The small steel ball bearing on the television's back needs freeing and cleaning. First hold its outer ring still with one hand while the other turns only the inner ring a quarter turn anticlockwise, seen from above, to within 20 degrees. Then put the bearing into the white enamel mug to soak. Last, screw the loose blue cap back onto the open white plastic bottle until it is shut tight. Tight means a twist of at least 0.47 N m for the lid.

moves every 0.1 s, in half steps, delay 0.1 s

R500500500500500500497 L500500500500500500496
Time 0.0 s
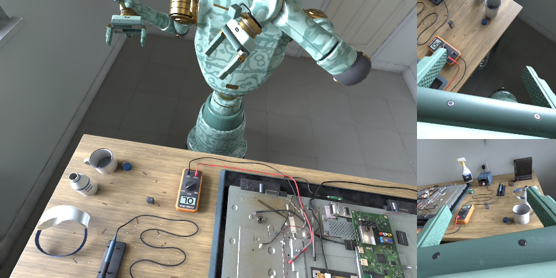C559 R434627423509506401400499491110e477664514 L512609378438574473468507594110e609593366

R498506486500498500500 L508502491504496501500
R493514464502496501495 L518504478509492501491
R488524439505492503500 L526506463515486502500
R484532419507490504495 L533510452520482502495
R486536406507490504500 L539512448521480502500
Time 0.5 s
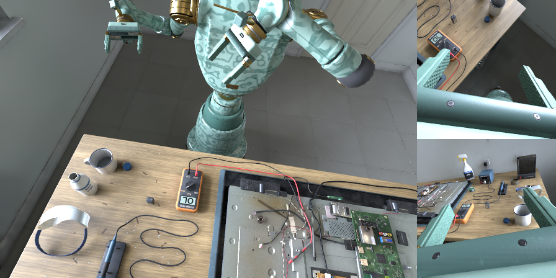C559 R431631411514509401401498486097e466665510 L517610372439575475459498591096e615596366

R495534401507488504496 L540512448521478502495
R505528408507490504500 L541510450520478502500
R511522421507492502495 L540510452520480502495
R520520423507490502500 L541510456520482502500
R530518415507488504496 L541510458520482502495
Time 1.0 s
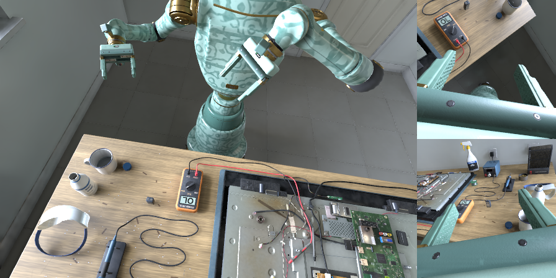C559 R432638387523516404403497476088e447664498 L528613358442579479444480580086e626600367

R537516415507490504500 L541510456517480501500
R540512427507490502495 L543512455519478500495
R548508431507490502500 L545512457519478500500
R554506429507490502496 L544510459517480501495
R559504427506490505500 L542510460517480501500
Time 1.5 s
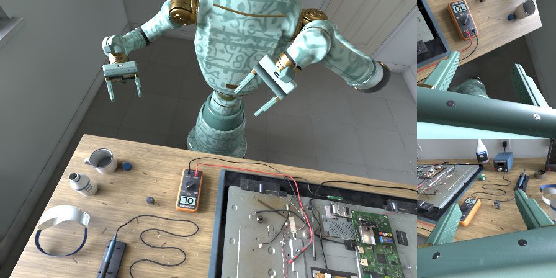C559 R444642366532523408406496466075e432661482 L539616347445581482430467563071e634603370

R564504430505488503496 L544512459518480499495
R568502435505490503500 L546512461518478499500
R565498440505490503495 L548512460519478500495
R570496441505490503500 L546510461517478501500
R577496439505490503497 L543510464516480499495
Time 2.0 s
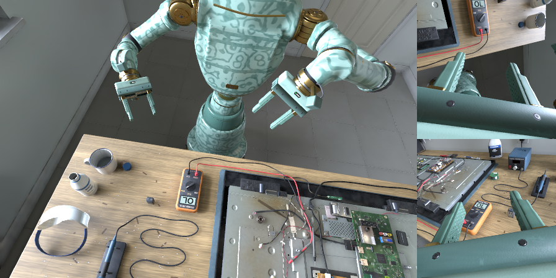C559 R460642349539528412409495458066e425658461 L551619336448584485420458542061e639604372

R582494439505490503500 L543510464516478499500
R575494445504490501497 L546512465516478499495
R576492449504490501500 L548512464516476499500
R581492450505490503500 L546510465516476499496
R586492446505490503500 L542510468518478499500
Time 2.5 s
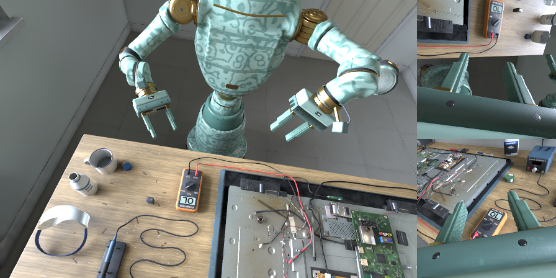C559 R478641335545532417413496451060e428659442 L562622327451586488414454520047e642604373

R592492445505490503496 L542510468518478497496
R589490450503490503500 L542510468516476497500
R581490456502490501500 L543510470516476499500
R577490458504490501500 L541510471516476497500
R586490455504490501500 L539508471516476497497
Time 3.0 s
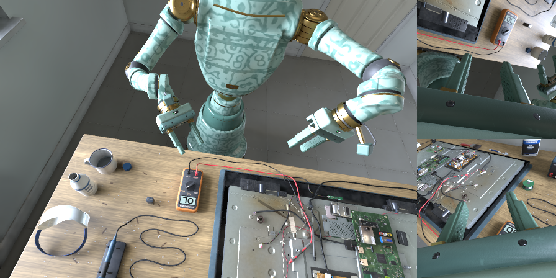C559 R502640320552537423418496443056e442658415 L574625318455589493411454492043e642602374

R592490451503490503500 L539510471516476497500
R594490452503492503500 L538508474516476497500
R589488456504492501500e572480440 L536506474515476495500
R579490463504492501500 L533508477513476496500
R579492463502492501500 L531508478514474498500
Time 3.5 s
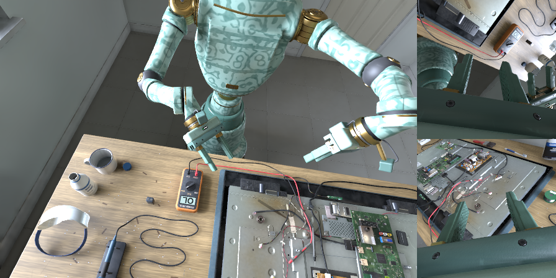C559 R523638309557541429422498437056e455653401 L583627311458591496414459468040e640600373

R588492458502492501500 L531508478516474497500
R595490454502490501500 L529506479515474495500
R599490453504490501500 L527506479515474493500
R597490455505490503500 L523504480513474496500
R595490456505490503500 L522504483513474496500
